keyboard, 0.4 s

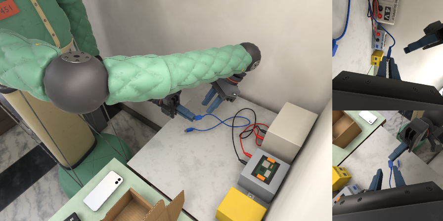R 95 621 559, -53 83 -17, -30 0 95, 29. L 36 682 564, 75 8 -66, 2 -100 -10, 8. Base. Camera 810, -6 75 66, 100 9 0

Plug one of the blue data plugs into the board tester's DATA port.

R> a7 f18 w6 e3 L> d1 r3 w2 k4 l1 x8
